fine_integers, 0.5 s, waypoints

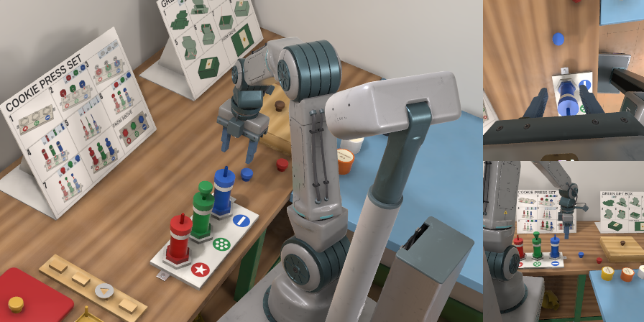R 409 -208 157, 0 1 -100, -99 -12 0, 56. Base. Camera -344 1019 1367, 39 -65 -65, -78 -61 13
40887,-20780,15674,-23481,20782,79,5628,0,0,0

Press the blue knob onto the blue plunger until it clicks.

42500,-29770,6538,-25430,18455,-79,5628,-1,2,-2
